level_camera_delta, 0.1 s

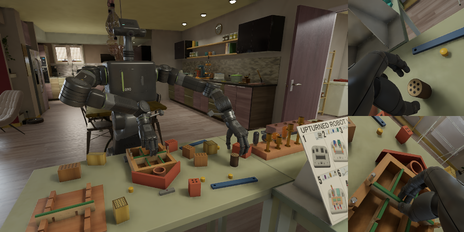R -106 395 809, 2 100 -5, 42 -5 -90, 1, tips 15 39 124, 24 56 125, 6 55 125, -10 43 55, -22 42 51. L 283 381 804, 0 100 0, -55 0 84, 58, tips 15 -10 125, 24 -83 126, 6 -83 125, -10 -40 66, -21 -39 60. Base. Camera 462, 0 26 97, 100 1 0

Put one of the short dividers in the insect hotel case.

R500506501500500500499t500510497i499495498m499495498r500499500l501500500 L500500500500500500501t500500500i500500500m500500500r500500500l500500500 B500500500
